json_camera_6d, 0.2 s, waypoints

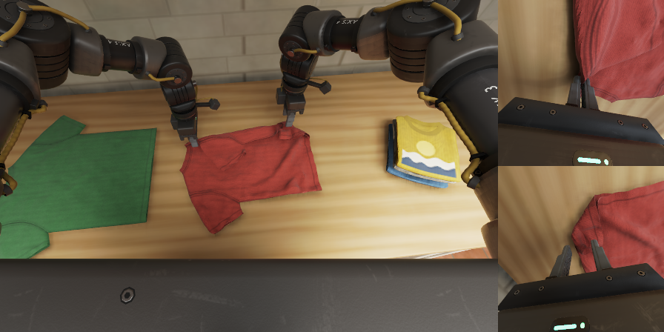R 125 -156 754, 0 49 87, 10 87 -49, 38. L -176 -78 758, 1 56 83, 10 82 -56, 5. Base. Head 0 60. Camera 645, 0 -50 -87
{"right": {"position": [0.125, -0.156, 0.754], "rotation": [0.995, -0.091, 0.048, 0.103, 0.866, -0.490], "gripper": 0.038}, "left": {"position": [-0.176, -0.078, 0.758], "rotation": [0.995, -0.091, 0.049, 0.103, 0.825, -0.556], "gripper": 0.005}, "base": [0.000, 0.000, 0.000], "head": [0.000, 1.052]}

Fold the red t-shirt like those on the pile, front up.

{"right": {"position": [0.124, -0.157, 0.742], "rotation": [0.994, -0.097, 0.053, 0.111, 0.861, -0.497], "gripper": 0.038}, "left": {"position": [-0.176, -0.078, 0.758], "rotation": [0.995, -0.091, 0.049, 0.103, 0.823, -0.558], "gripper": 0.004}, "base": [0.000, 0.000, 0.001], "head": [-0.003, 1.051]}
